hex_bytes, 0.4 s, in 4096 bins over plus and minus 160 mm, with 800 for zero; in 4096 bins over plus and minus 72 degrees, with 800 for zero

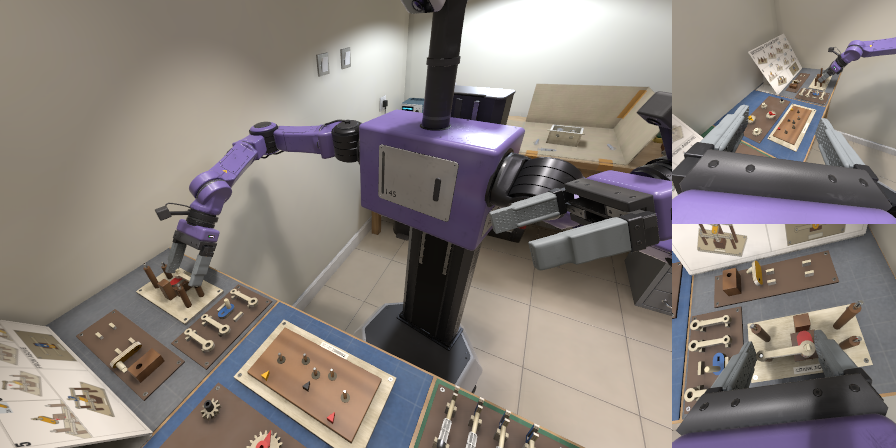R -392 476 514, -35 75 -56, -85 0 53, 81. L 191 211 266, -95 32 0, 10 29 95, 94. Base. Camera 537, -4 57 82, 100 7 0

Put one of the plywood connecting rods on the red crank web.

7E47FF8277FD7F8803034800800800800800800000800800800
